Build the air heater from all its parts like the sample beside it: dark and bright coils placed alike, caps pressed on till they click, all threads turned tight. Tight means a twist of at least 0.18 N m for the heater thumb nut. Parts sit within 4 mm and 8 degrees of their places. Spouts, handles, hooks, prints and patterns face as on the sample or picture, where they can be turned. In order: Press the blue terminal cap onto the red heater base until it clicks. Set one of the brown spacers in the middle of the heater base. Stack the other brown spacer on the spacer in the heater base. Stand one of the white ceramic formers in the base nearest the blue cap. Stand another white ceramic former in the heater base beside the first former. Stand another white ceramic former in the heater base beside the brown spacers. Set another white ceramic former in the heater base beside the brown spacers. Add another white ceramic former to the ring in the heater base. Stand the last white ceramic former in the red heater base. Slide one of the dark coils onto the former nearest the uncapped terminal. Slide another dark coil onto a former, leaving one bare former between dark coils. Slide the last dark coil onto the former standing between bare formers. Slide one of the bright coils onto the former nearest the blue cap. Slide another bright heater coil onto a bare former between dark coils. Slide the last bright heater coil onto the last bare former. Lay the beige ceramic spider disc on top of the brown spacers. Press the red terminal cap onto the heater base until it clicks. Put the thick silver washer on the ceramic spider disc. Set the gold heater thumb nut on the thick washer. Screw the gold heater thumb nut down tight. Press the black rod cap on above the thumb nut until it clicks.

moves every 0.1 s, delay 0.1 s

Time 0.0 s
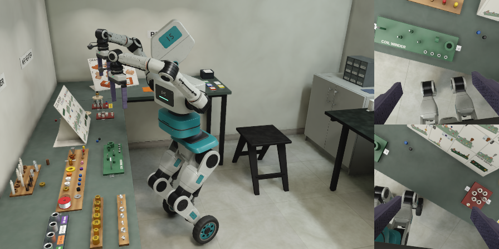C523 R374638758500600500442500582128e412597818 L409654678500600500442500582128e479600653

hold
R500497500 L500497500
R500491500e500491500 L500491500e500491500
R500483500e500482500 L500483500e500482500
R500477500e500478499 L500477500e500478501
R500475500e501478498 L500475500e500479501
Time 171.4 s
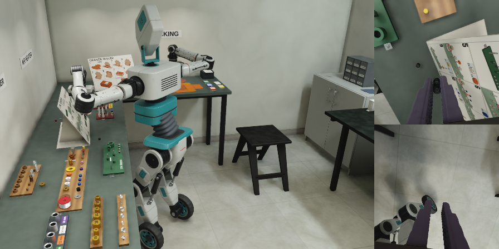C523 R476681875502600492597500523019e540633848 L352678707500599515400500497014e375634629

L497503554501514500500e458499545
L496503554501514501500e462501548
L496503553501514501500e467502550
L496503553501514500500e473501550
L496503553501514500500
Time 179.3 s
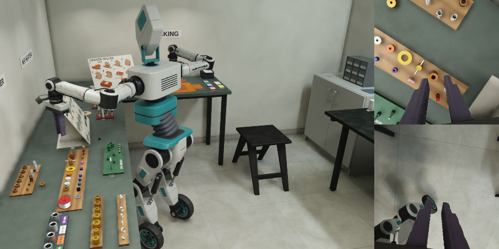C523 R476681875502600492597500523019e540633848 L338682637500600500419500559028e409625616

L477507452497498502500e488505501
L476508454
L476508454498498501500
L476509454497498502500
L476512456497498502500
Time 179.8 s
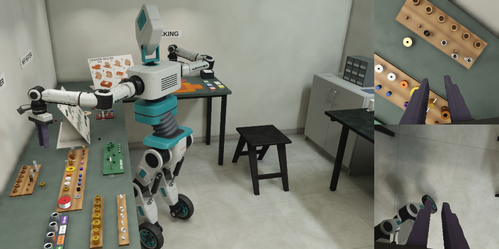C523 R476681875502600492597500523019e540633848 L326686610498600497417500556028e402627618

L477517460
L482524470498499501500
L488530481e484511505
L493534490
L496534497499500501500
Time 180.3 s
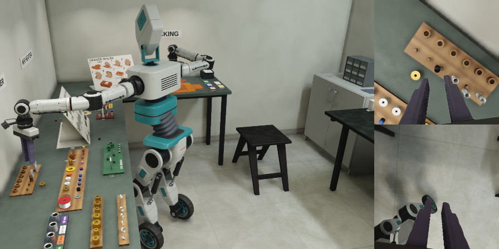C523 R476681875502600492597500523019e540633848 L316697591497600494416500553028e389630621

L498526500
L499516500
L499508500
L500503500
hold
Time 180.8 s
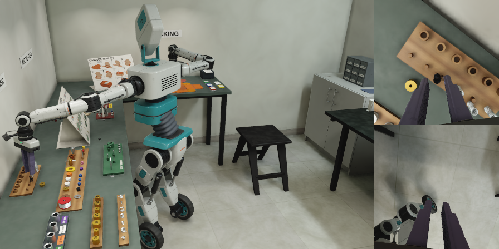C523 R476681875502600492597500523019e540633848 L315709590496600493416500554028e387632622

hold
L500503500
L500506500
L500510500
L500513500
L499511501
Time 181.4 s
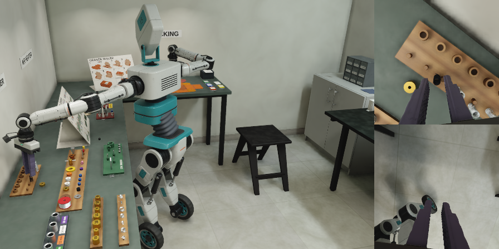C523 R476681875502600492597500523019e540633848 L315712590496600493416500553028e387632622

L500507500
L500504500
L500503500
hold
hold
